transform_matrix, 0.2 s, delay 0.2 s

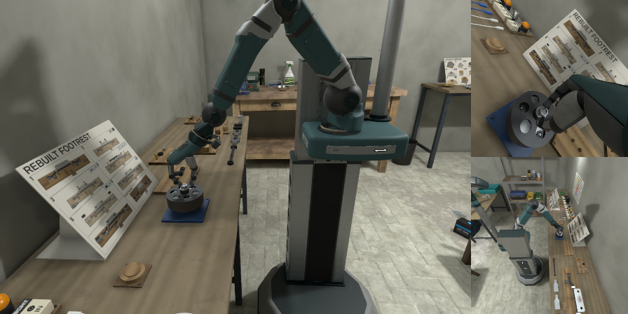R 224 -508 106, 0 -1 -100, 28 -96 1, 14, tips 15 21 124, 18 56 122, 7 44 74. Base. Camera 966 -264 508, -92 -9 -39, -8 100 -4
matrix: 0.960 0.280 0.003 0.224 0.280 -0.960 -0.009 -0.508 0.000 0.010 -1.000 0.106; gripper: 0.014; thumb: 0.015 0.021 0.124; index: 0.018 0.056 0.122; middle: 0.007 0.044 0.074
base: 0.000 0.000 0.000

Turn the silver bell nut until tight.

matrix: 0.960 0.281 0.002 0.223 0.281 -0.960 -0.002 -0.506 0.002 0.002 -1.000 0.103; gripper: 0.016; thumb: 0.015 0.026 0.124; index: 0.015 0.067 0.125; middle: 0.007 0.044 0.073
base: 0.000 0.000 -0.001
